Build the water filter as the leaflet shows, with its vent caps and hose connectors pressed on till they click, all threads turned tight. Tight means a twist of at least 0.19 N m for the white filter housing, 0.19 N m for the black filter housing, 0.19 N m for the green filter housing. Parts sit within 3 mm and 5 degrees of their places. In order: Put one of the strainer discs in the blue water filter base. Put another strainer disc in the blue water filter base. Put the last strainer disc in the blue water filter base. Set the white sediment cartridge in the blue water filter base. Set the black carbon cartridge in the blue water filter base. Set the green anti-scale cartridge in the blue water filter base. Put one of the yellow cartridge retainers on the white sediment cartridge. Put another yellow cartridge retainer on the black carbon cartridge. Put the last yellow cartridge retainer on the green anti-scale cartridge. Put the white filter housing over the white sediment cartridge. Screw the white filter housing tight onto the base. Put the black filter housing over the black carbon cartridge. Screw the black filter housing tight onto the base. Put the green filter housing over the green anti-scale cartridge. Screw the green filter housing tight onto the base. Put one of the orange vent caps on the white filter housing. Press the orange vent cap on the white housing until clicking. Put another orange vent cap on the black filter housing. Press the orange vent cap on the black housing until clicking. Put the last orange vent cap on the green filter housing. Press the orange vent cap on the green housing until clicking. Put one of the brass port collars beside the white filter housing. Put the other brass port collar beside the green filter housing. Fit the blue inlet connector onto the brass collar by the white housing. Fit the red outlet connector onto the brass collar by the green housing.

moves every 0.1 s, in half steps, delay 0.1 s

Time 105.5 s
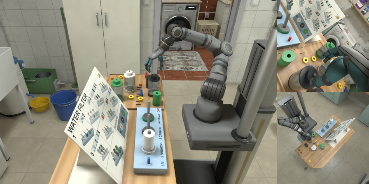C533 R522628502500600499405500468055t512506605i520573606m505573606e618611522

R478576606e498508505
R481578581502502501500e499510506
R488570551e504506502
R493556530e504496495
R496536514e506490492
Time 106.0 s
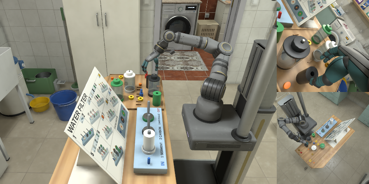C533 R519641522500600499405500468055t512506605i520573606m505573606e618612522

hold
R497508501
hold
hold
hold
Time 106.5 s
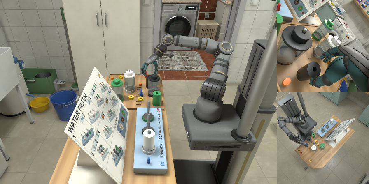C533 R518646524500600500405500468055t512506605i520573606m505573606e618611522

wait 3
R499500497
hold
hold
R498500499
hold
hold
R498508499
R496518498
R496528498
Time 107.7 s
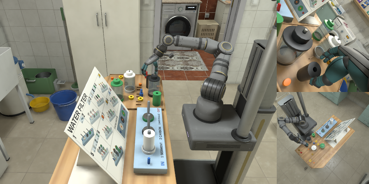C533 R518646523500600500405500468055t512506605i520573606m505573606e618611521

R498536499
R498536499
R500534500t500502500i500498500m500497500
R498526499500498500500i499500500m500499500
R498518499t500507500i499498500m500496499
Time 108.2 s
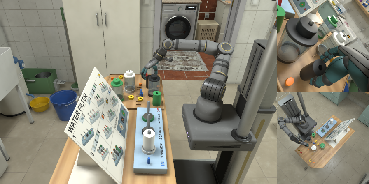C533 R518652523500600500405500468053t513506605i520572606m505572606e619612522

Rt500504500i500496500m500495500
R497504501500500500500t500504500m500495500
Rt500504500i500496500m500495500
Ri500495500m500494500
R500500500t500504500i500495500m500495500
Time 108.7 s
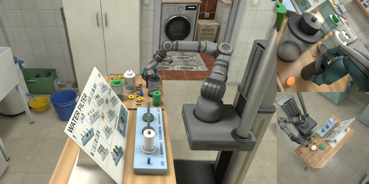C533 R518654523500600500405500468041t513513605i520568606m505566606e619613522

R500498500t500499500i500495500m500499500
R500490500i500494500
R498478499i500494500
R498456499t500506499i500498499m500497499
R498434499t501515498i499496499m500493498
